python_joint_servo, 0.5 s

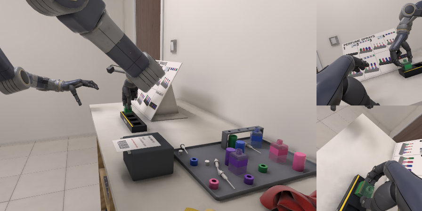R joints 15 55 -60 59 52 -64 -12, 601 -44 898, -11 -8 -99, 72 68 -14, 30, tips 15 24 125, 23 69 125, 7 69 125, -10 43 56, -22 42 51. L joints 16 43 25 35 65 -91 -84, 604 199 929, 16 -73 -66, -57 48 -66, 96, tips 15 12 123, 21 -106 124, 4 -106 125, -13 -107 122, -28 -104 102. Torso joints 654. Base. Camera -263 -584 1149, 89 39 -24, 41 -91 1
right.servo_j([0.264, 0.953, -1.052, 1.023, 0.902, -1.119, -0.208])
right.gripper.move(0.030)
right.move_thumb(0.015, 0.024, 0.125)
right.move_index(0.023, 0.069, 0.125)
right.move_middle(0.007, 0.069, 0.125)
right.move_ring(-0.010, 0.043, 0.056)
right.move_little(-0.022, 0.042, 0.051)
left.servo_j([0.284, 0.745, 0.430, 0.618, 1.140, -1.580, -1.467])
left.gripper.move(0.096)
left.move_thumb(0.015, 0.012, 0.123)
left.move_index(0.021, -0.106, 0.124)
left.move_middle(0.004, -0.106, 0.125)
left.move_ring(-0.013, -0.107, 0.122)
left.move_little(-0.028, -0.104, 0.102)
torso.move(0.654)
base.move(0.000, 0.000, 0.000)

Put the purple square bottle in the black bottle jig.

right.servo_j([0.383, 0.984, -1.044, 1.187, 0.969, -1.262, -0.272])
right.gripper.move(0.048)
right.move_thumb(0.015, 0.015, 0.124)
right.move_index(0.023, 0.077, 0.125)
right.move_middle(0.007, 0.078, 0.125)
right.move_ring(-0.010, 0.041, 0.059)
right.move_little(-0.021, 0.039, 0.056)
left.servo_j([0.284, 0.743, 0.430, 0.619, 1.140, -1.580, -1.468])
torso.move(0.655)
